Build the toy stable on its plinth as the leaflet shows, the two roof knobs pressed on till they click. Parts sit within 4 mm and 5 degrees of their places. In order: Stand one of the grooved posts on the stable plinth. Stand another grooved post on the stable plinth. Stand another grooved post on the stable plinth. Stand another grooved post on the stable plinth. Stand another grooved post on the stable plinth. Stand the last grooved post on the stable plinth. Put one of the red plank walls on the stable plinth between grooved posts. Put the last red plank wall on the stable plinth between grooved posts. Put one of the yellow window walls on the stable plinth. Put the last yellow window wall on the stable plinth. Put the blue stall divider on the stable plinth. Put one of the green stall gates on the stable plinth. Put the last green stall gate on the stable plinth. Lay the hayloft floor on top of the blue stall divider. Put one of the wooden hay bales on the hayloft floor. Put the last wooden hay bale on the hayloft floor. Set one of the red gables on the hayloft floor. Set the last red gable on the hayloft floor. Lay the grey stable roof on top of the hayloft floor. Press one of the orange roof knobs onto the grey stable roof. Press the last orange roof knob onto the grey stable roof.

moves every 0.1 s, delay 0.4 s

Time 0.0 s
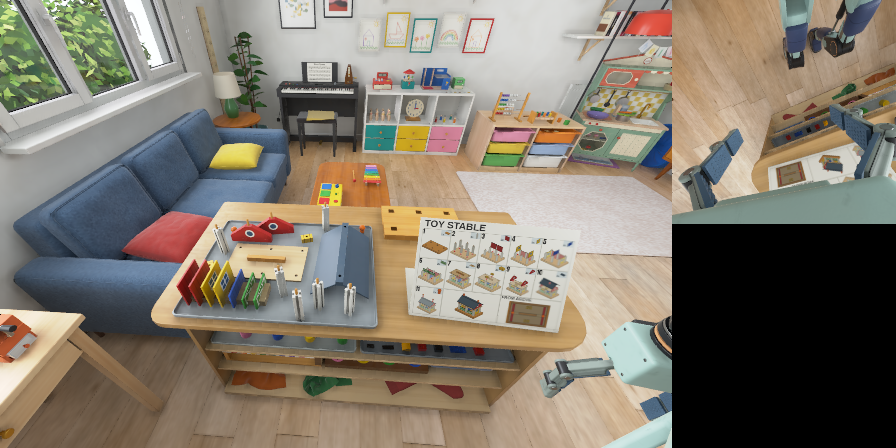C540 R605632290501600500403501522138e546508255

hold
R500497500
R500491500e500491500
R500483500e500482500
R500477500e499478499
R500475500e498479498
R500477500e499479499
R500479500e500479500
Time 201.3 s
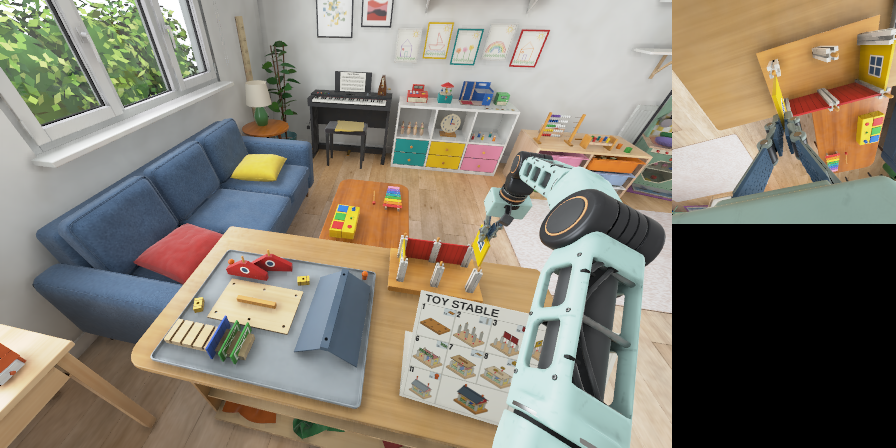C540 R618647411505598520402500521004e582563317

R500505500
R500505500
R500504500
hold
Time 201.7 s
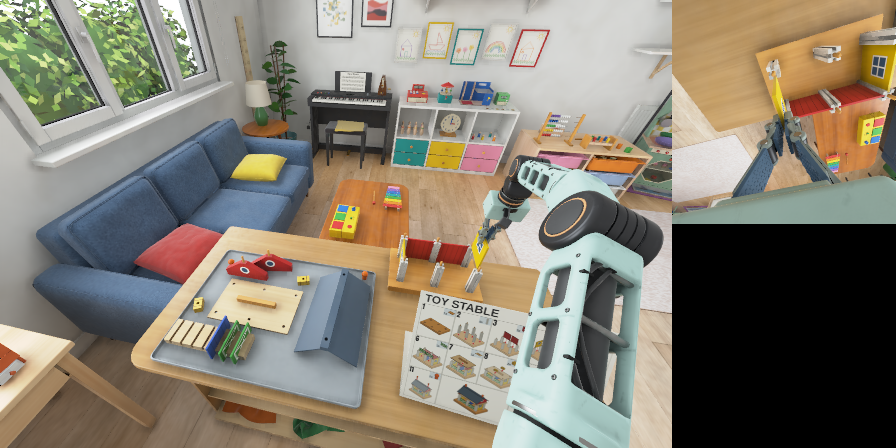C540 R618650411505598520402500521004e583564317

hold
hold
R500505500
R500511500
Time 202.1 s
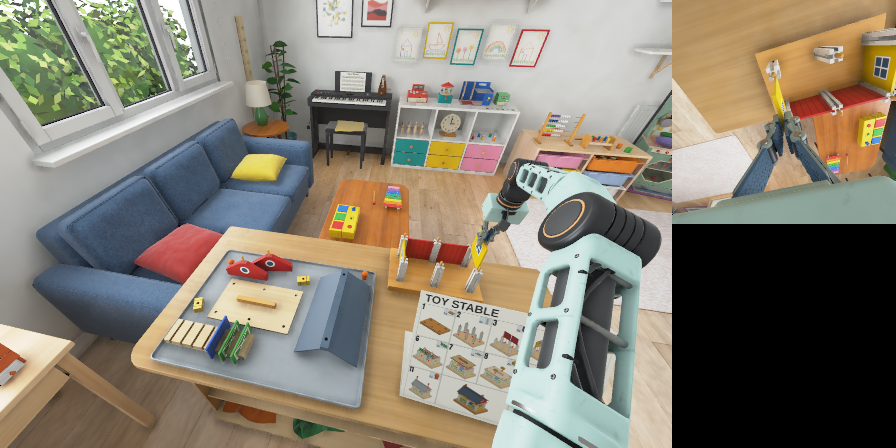C540 R618652411505598520402500521004e583564318

R500519500
R500523500
R500525500
R500524500
R500524500
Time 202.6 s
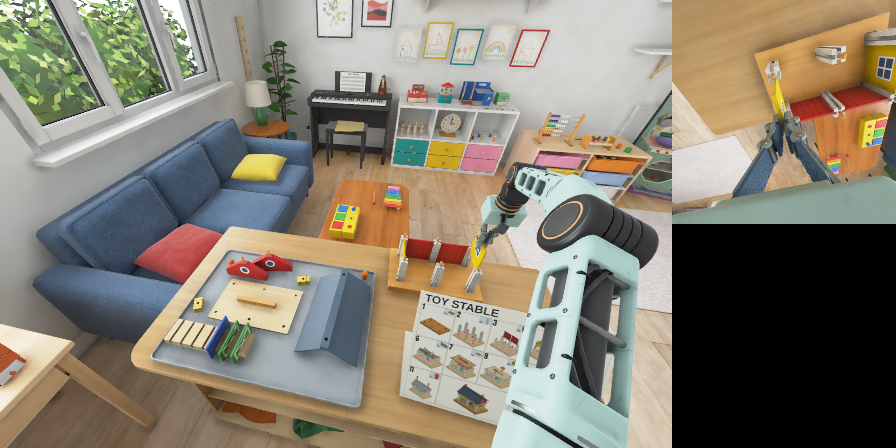C540 R618655411505598520402500521004e583565318

R500523500
R500519500
R500514500
R500510500
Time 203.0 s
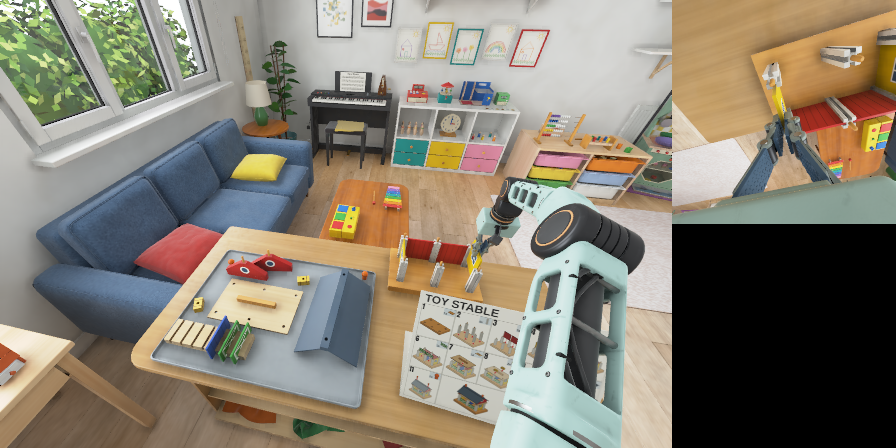C540 R618666411505598520402500521004e584570319

R500506500
R500503500
hold
hold
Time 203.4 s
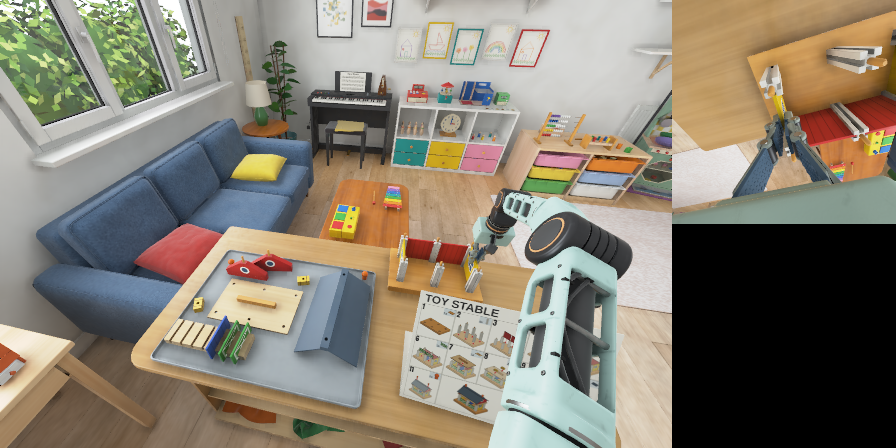C540 R618674411505598520402500521004e584575321

R500501500500500500511
hold
hold
hold
R500496500
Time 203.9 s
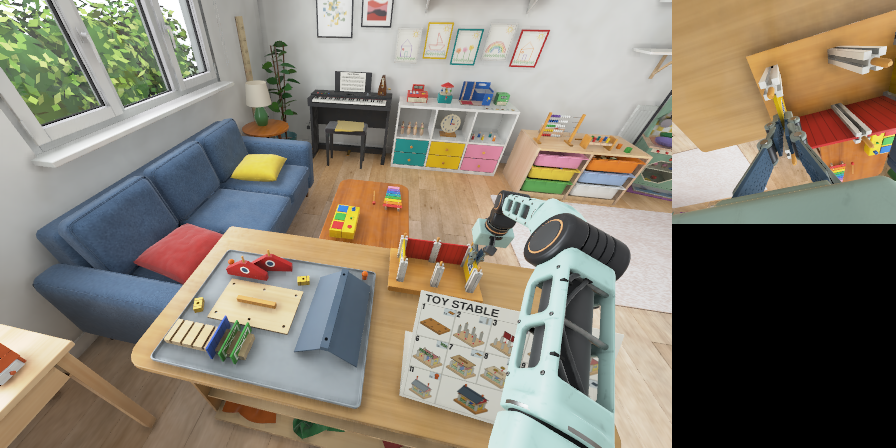C540 R618675412505598521402500521004e584576321

R500489500
R496479499
R490468497
R479465494500500500503
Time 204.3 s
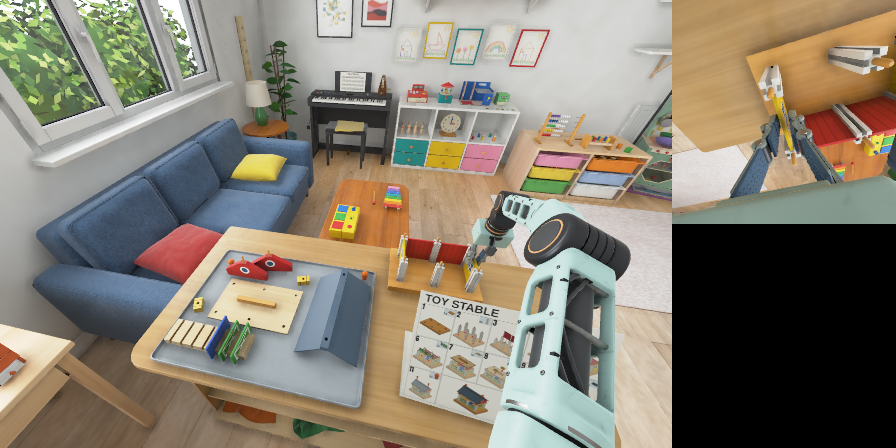C540 R618675412505598521402500521017e584576321

R467469490
R458478488499500501500e487462488
R451486486
R448495485
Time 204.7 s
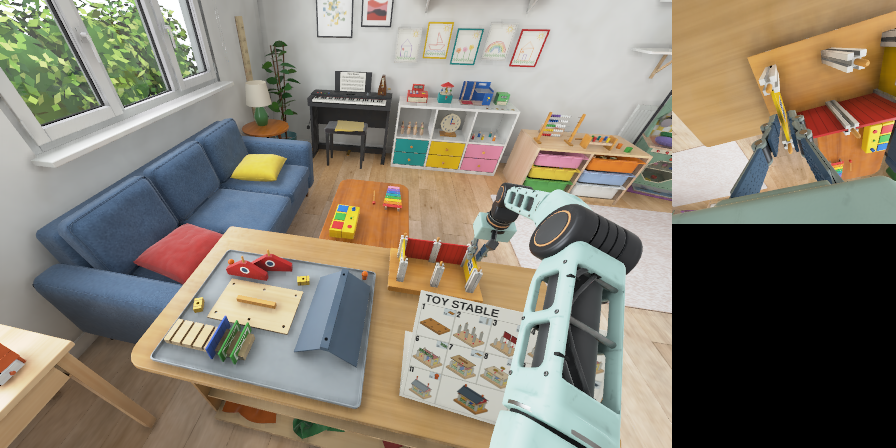C540 R615664411505598521402500521017e582564318

R447500485
R448501485
R449502485
R448502485
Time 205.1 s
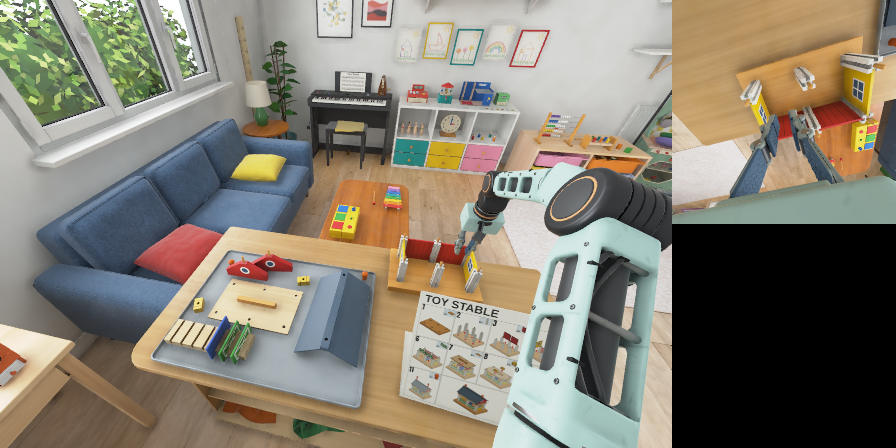C540 R598657406505598521402500521020e577552314

R447502484499500500500
R448502484
R448503485
R448503485498500501500
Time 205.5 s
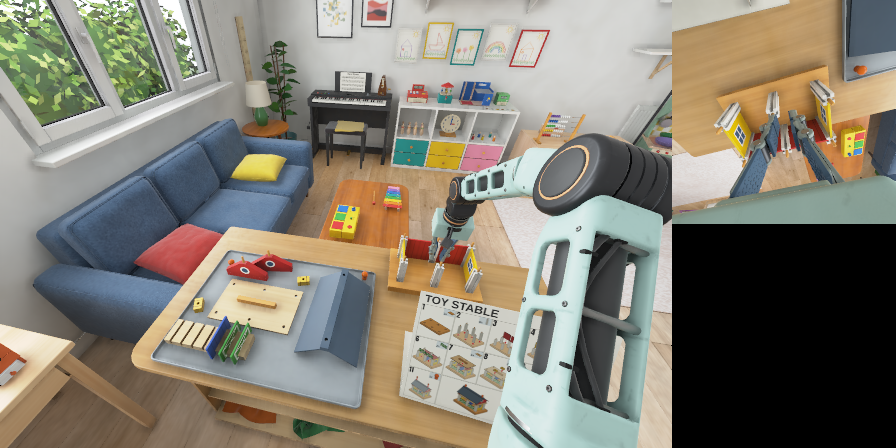C540 R575657400504598521402500521020e566541312

R447502485e476494499
R448503485e476495499
R448502485499500500500
R447502485
